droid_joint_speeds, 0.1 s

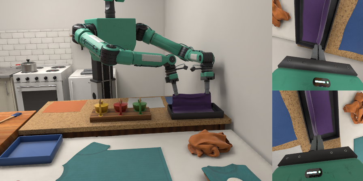R joints 74 4 -94 79 -122 77 24, 618 106 118, 29 3 -96, 80 -56 22, 2. L joints 58 36 -59 75 63 -80 86, 725 266 121, 17 -13 -98, -80 56 -22, 2. Torso joints 790. Base. Camera 1605 -915 503, -78 57 -25, 59 80 -3

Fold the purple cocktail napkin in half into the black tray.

[-0.01, 0.03, -0.05, -0.08, -0.11, -0.09, -0.05, 0.99, 0.05, -0.16, -0.02, -0.26, -0.03, 0.04, -0.08, 1.00, 0.000, 0.000, 0.000, 0.00]
